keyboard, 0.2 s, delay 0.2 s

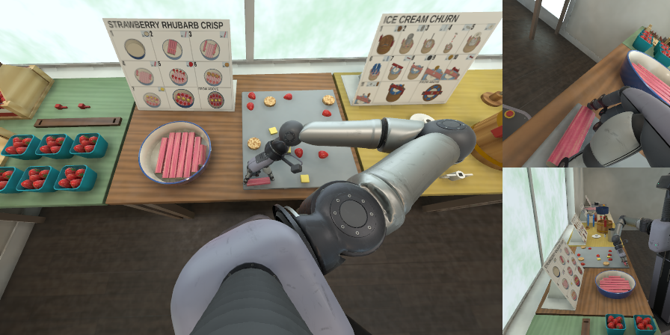R 23 548 184, 4 95 -32, -99 0 -12, 59, tips 12 -10 103, 13 87 104, 5 36 62, -8 34 55. Base. Head -26 67. Camera 580, 0 92 39, 100 0 0

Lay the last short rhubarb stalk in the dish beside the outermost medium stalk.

> x1 index 0 0 -1
